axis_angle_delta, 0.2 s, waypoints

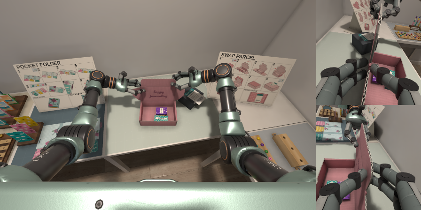R 613 -82 1032, 22 86 -46, 96 -12 25, 0, tips 0 -10 146, 12 9 147, -12 6 146. L 613 86 976, 8 -92 -39, -99 -13 11, 2, tips 0 11 146, 12 -9 146, -12 -9 147. Base. Head 0 56. Camera 126 0 1545, 56 0 -83, 0 -100 0

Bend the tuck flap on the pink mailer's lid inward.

right position: -0.4 0.0 -0.1; rotation: -0.07 -0.97 0.21 7.1; thumb: 0.0 1.4 -0.7; index: 0.0 -1.2 -0.6; middle: 0.0 -0.9 -0.5
left position: 0.0 0.0 0.0; gripper: 0.2; thumb: 0.0 0.2 0.0; index: 0.0 0.4 0.0; middle: 0.0 0.1 0.0
base: 0.0 0.0 0.0
